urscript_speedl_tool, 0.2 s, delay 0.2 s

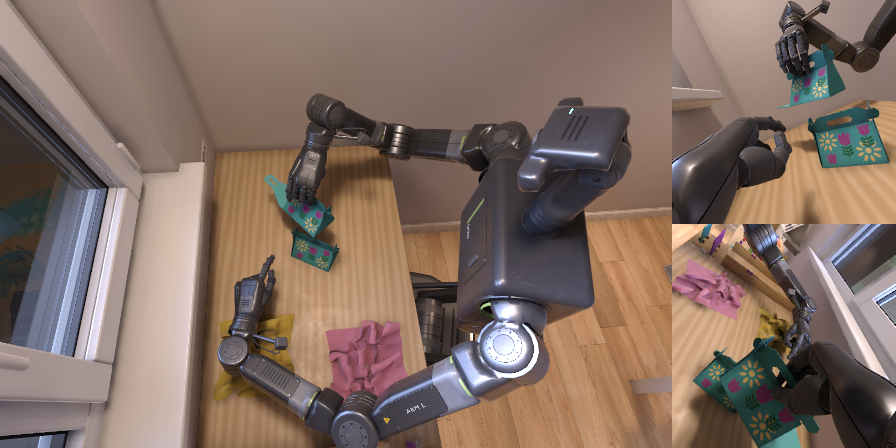R -40 842 494, -13 99 -8, -28 -11 -95, 0, tips 18 46 124, 21 61 127, 4 53 125, -12 52 120, -27 83 109. L -144 966 306, 24 76 61, 10 60 -79, 0, tips 33 -78 94, 29 -110 121, 5 -40 64, -10 -38 58, -22 -38 55. Base. Camera 1861, 3 90 44, 100 -3 0

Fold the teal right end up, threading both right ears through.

speedl(in_tool([0.138, 0.137, 0.011, -0.07, 0.03, -0.70]), a=5) # right
rq_move(255) # right
set_thumb([0.000, 0.000, 0.000]) # right
set_index([0.000, 0.000, 0.000]) # right
set_middle([0.000, 0.000, 0.000]) # right
set_ring([0.000, 0.000, 0.000]) # right
set_little([0.000, 0.000, 0.000]) # right
speedl(in_tool([0.078, 0.095, -0.056, -0.03, 0.49, 0.04]), a=5) # left
rq_move(255) # left
set_thumb([0.000, 0.000, 0.000]) # left
set_index([0.000, 0.000, 0.000]) # left
set_middle([0.000, 0.000, 0.000]) # left
set_ring([0.000, 0.000, 0.000]) # left
set_little([0.000, 0.000, 0.000]) # left
set_base([0.000, 0.000, 0.00])
